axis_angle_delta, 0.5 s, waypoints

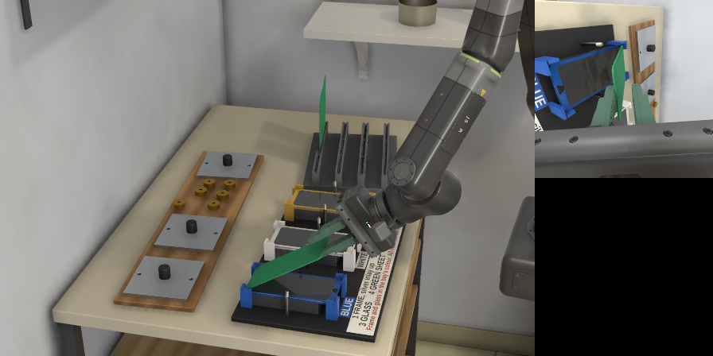R 453 303 134, 80 11 -59, 58 8 81, 20. Base. Camera 17 1526 948, 35 -81 -47, -92 -39 -2

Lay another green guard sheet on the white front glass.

position: -1.0 -0.1 -2.5
